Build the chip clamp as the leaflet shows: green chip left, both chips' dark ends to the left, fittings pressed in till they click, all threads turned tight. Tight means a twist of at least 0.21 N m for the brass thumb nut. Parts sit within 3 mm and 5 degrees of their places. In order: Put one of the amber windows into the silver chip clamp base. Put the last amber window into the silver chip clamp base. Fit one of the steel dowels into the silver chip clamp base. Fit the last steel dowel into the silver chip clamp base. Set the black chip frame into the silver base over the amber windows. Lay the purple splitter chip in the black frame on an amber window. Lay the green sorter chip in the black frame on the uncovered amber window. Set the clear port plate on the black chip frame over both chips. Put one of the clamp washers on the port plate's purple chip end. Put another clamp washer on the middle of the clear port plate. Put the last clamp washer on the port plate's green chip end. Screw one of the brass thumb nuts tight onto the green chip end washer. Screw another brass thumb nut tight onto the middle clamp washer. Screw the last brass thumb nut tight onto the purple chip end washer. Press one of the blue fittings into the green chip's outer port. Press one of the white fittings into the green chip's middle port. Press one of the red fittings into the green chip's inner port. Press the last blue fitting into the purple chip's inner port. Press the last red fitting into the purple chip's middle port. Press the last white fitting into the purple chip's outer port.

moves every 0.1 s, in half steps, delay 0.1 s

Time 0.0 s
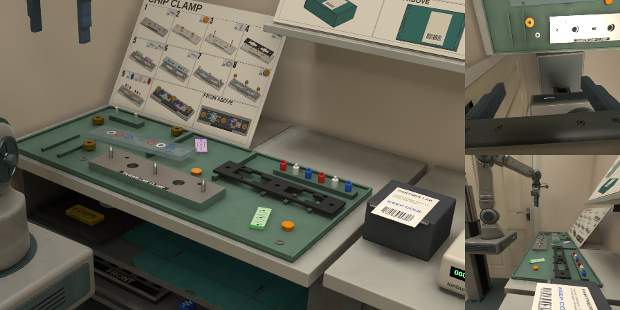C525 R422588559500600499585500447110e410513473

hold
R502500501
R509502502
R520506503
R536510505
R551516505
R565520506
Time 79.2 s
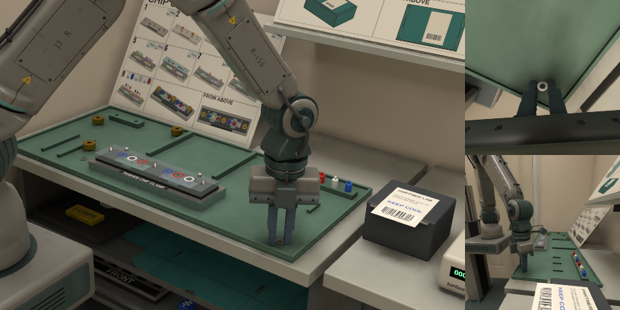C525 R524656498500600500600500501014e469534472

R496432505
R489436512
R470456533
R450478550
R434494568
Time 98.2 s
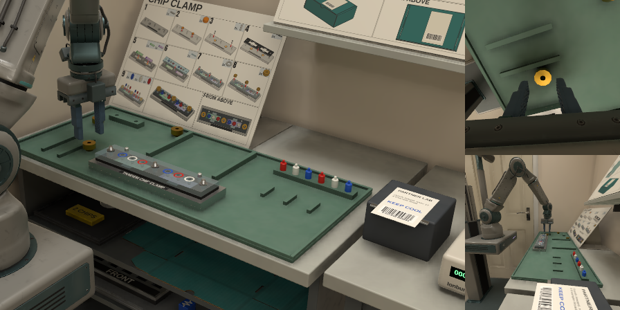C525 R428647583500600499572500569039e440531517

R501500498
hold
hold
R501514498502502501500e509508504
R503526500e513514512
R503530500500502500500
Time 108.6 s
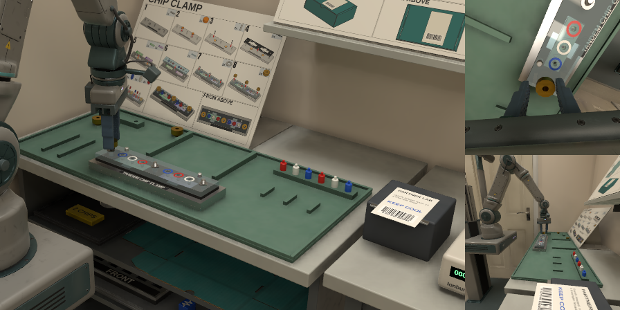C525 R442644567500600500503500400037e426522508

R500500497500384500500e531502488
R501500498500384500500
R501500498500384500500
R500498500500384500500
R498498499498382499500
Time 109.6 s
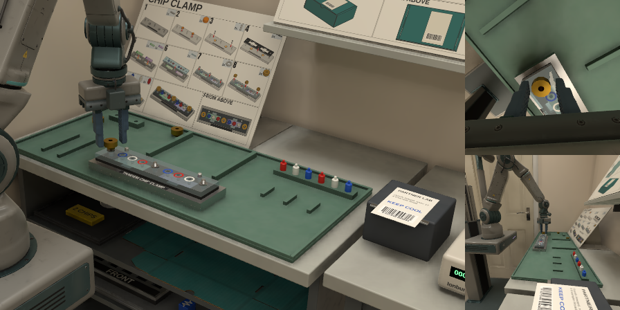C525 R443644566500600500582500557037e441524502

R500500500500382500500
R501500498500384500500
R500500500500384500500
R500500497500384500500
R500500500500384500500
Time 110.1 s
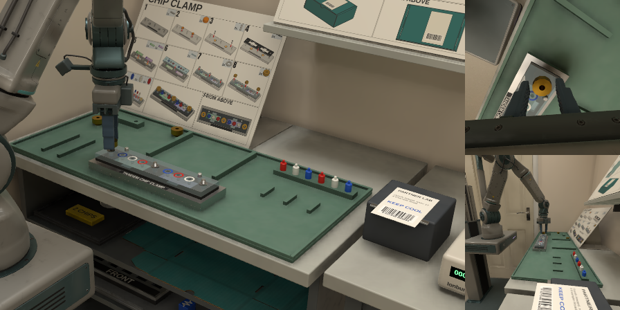C525 R443644566500600500500500600037e452528499

R500500497500382500500
R500500500500382500500
R500500500502384501500e558536486
R500500500502392501500
R501500498500430500500
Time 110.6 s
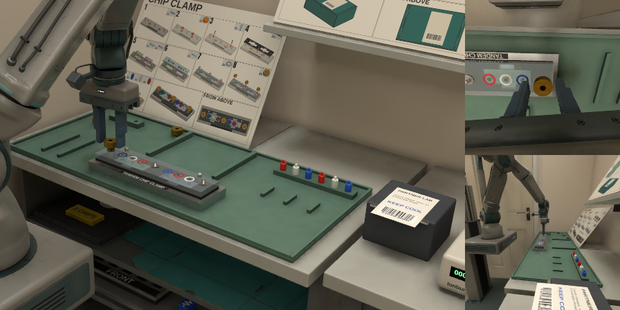C525 R443643566500600500407500538037e465535496

hold
hold
hold
R497500500
hold
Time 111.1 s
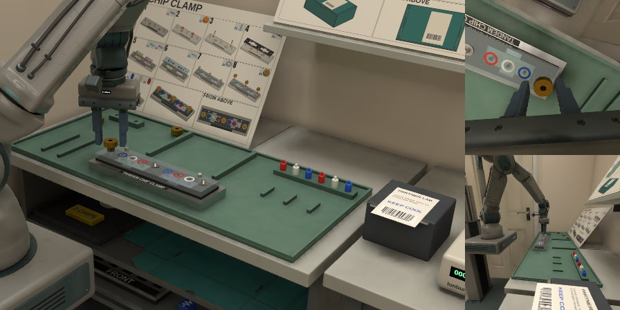C525 R443643566500600500400500508037e469538495

hold
R500500500
hold
hold
R500500500500500500463
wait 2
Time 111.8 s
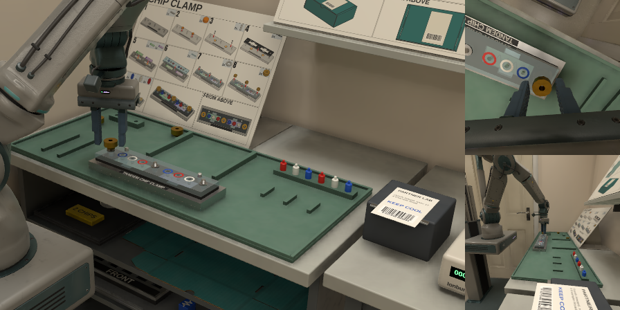C525 R443644566500600500400500508037e469538496

hold
R498500499500526500500
R498500499500574500500
R500500500500610500500
R500500500500622500500
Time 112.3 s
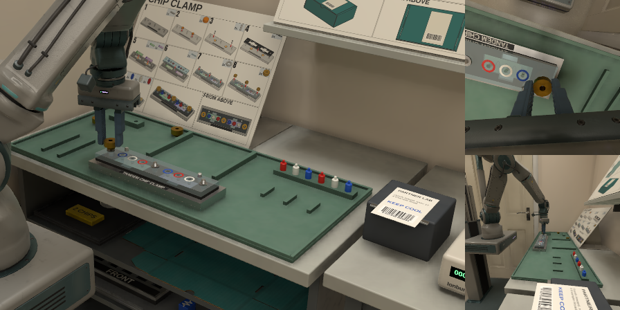C525 R443644566500600500402500522025e466536496

R500500500500622500500
R500500500500622500500
R500500500500622500500
R500500500500622500500
R500500500500622500500e460486510
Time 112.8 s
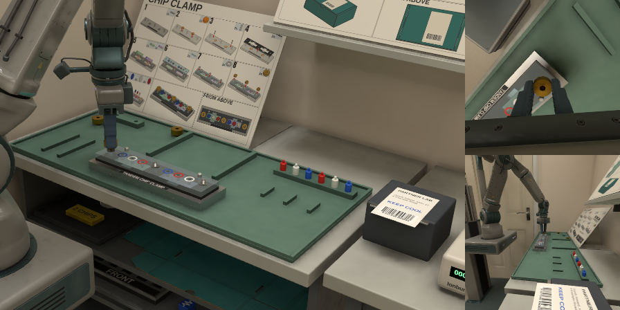C525 R442644566500600500487500599025e451528499

R500500500500622500500
R500500500500622500500
R500500500500622500500
R500500500500622500500
R500500500500622500500
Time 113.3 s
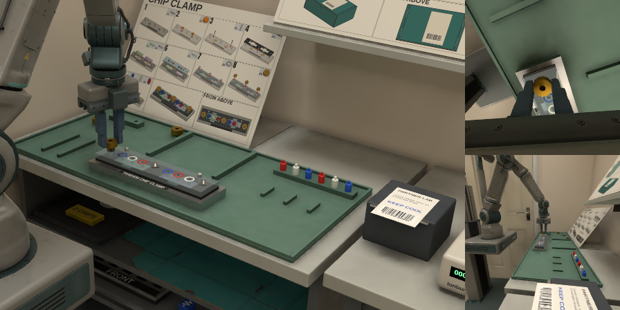C525 R442644566500600500583500555025e440524502

R500500500500622500500
R498500499502622501500
R498502499502622501500
R498502499500622500500
R498502499500622500500e481498508
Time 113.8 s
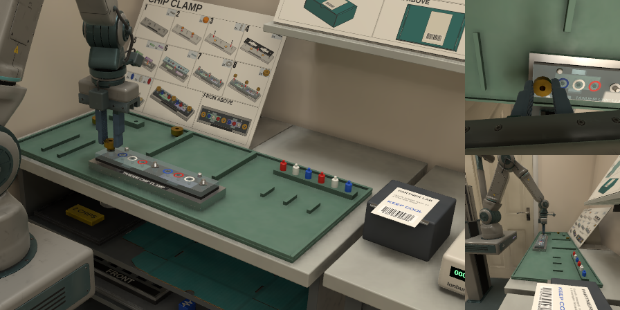C525 R442644566500600500586500449025e432522505

R498502499502624501500
R498502499502622501500
R498502499502622501500
R498502499502622501500
R498502499502622501500
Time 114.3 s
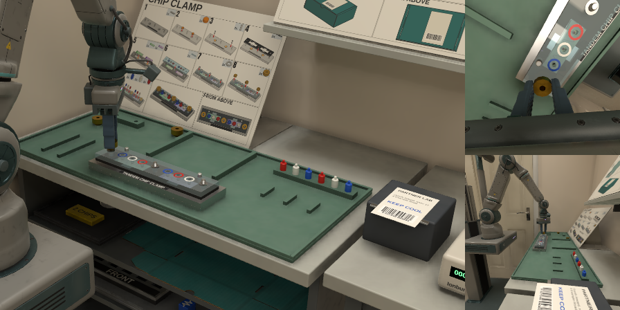C525 R442644566500600500491500400025e426522507

R498502499502622501500
R498502499502622501500
R498502499502622501500
R498502499502622501500
R498502499500596500500
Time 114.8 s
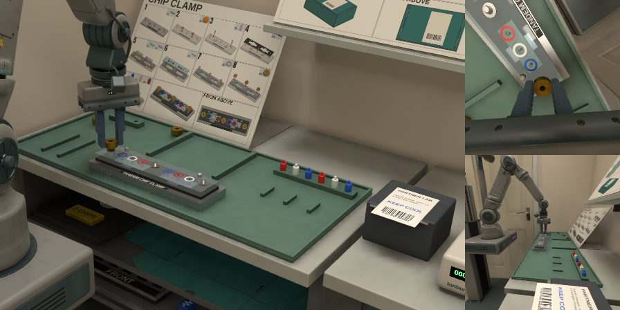C525 R442644566500600500406500465025e419522509

R498502499500548500500
hold
hold
R498502499500500500512
hold
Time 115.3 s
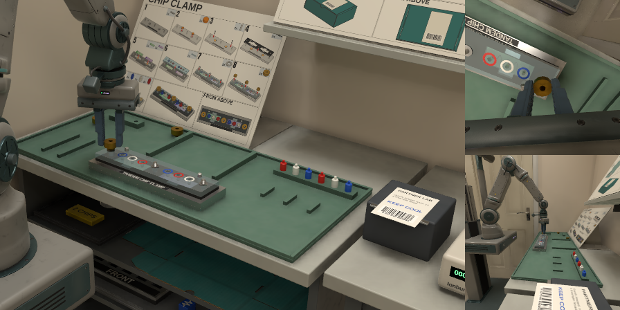C525 R442644566500600500400500508025e416522510

R500500500500490500500
R502500501500450500500
R502500501500410500500e526498492
R500500500500388500500
R500498500500384500500
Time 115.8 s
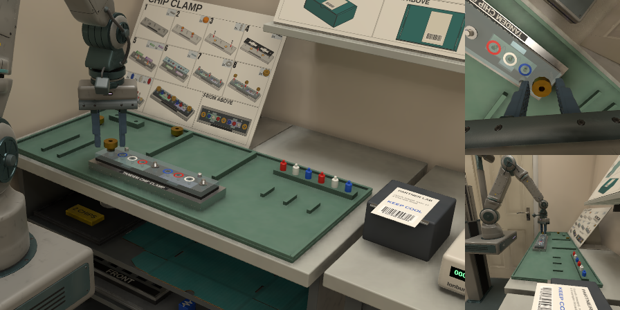C525 R442645566500600500403500475037e419522509

R500498500498384499500
R502500501498384499500
R500500500500382500500
R500500500500382500500
R500500500500384500500
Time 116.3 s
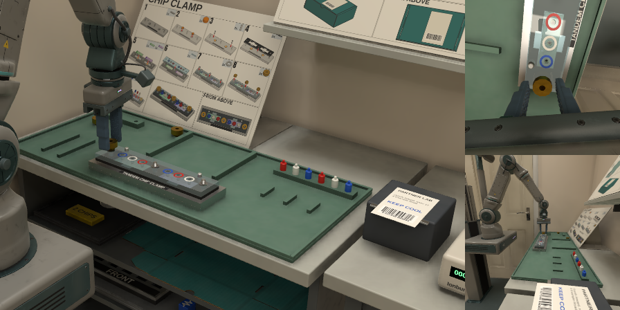C525 R442644566500600500476500403037e425522507

R500500500500384500500
R500500500500384500500
R501500498498384499500
R500500500498384499500
R500500500500384500500e533506490
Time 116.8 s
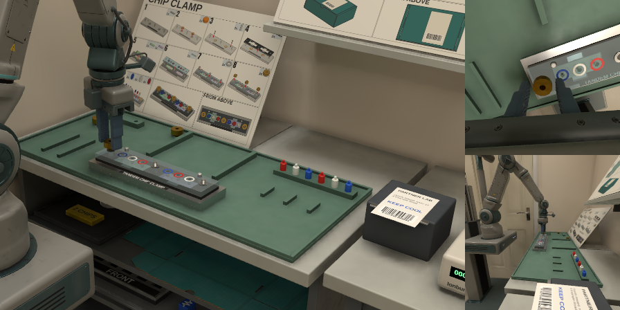C525 R442644566500600500566500425037e431522505

R500500500500384500500
R501500498500384500500
R500500500500384500500
R500500500498384499500
R500500500498384499500
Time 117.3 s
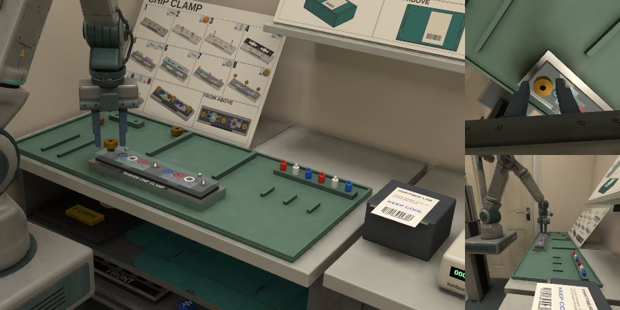C525 R442644566500600501595500531037e439524503

R500500500500382500500
R500500500500382500500
R500500500500384500500e545516486
R500500500500384500500
R501500498500384500500
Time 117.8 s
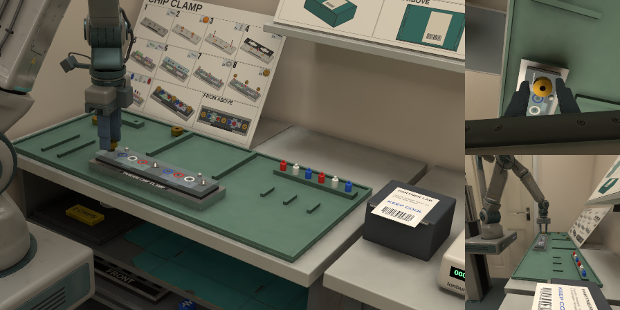C525 R442644566500600500518500598037e448527500

R500500500500384500500
R497500500500384500500
R500500500500384500500
R500500500500384500500
R500500500500384500500
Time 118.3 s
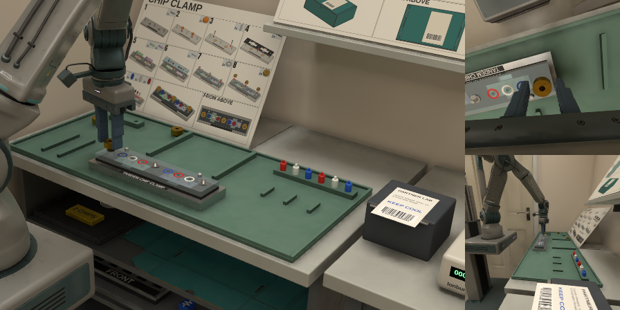C525 R442644566500600500422500563037e461533497

R500500500500392500500
R500500500500430500500
hold
hold
hold
